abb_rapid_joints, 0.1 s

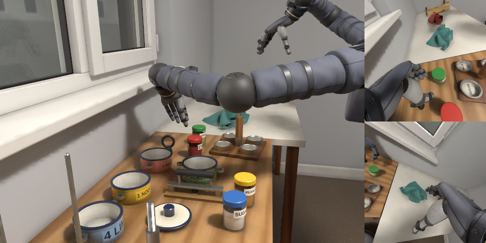R joints 119 37 -80 121 -92 98 -96, 431 -89 332, 0 0 -100, 100 0 0, 96, tips 15 -12 123, 21 106 124, 4 106 125, -13 107 122, -28 104 102. L joints 76 50 -71 68 114 -73 -33, 602 270 110, -25 -19 -95, -63 77 1, 46, tips 15 -16 124, 21 -77 125, 4 -77 125, -13 -78 122, -28 -80 109. Torso joints 603. Camera -39 1083 413, 60 -75 -28, -78 -62 -3
T_ROB_R: MoveAbsJ [119.4,36.8,-80.0,121.2,-92.4,97.8,-96.3], vmax, fine, tool0;
T_ROB_R: g_MoveTo 96.0;
T_ROB_R: Set_thumb [15.0,-12.0,123.1];
T_ROB_R: Set_index [21.1,105.6,124.2];
T_ROB_R: Set_middle [3.9,106.3,125.3];
T_ROB_R: Set_ring [-12.5,106.7,121.6];
T_ROB_R: Set_little [-28.2,104.3,102.2];
T_ROB_L: MoveAbsJ [76.0,49.9,-71.4,67.9,113.6,-72.6,-32.8], vmax, fine, tool0;
T_ROB_L: g_MoveTo 46.0;
T_ROB_L: Set_thumb [15.4,-15.9,124.3];
T_ROB_L: Set_index [20.6,-77.0,125.3];
T_ROB_L: Set_middle [4.1,-76.9,125.1];
T_ROB_L: Set_ring [-12.8,-77.7,121.8];
T_ROB_L: Set_little [-28.0,-79.6,109.0];
Set_torso [603.1];

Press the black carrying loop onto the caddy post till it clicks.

T_ROB_L: MoveAbsJ [75.9,53.7,-72.7,73.4,105.0,-63.7,-27.8], vmax, fine, tool0;
T_ROB_L: Set_thumb [15.3,-16.1,124.3];
T_ROB_L: Set_index [19.9,-77.1,125.2];
T_ROB_L: Set_middle [4.1,-77.0,125.1];
T_ROB_L: Set_little [-27.9,-79.0,108.9];
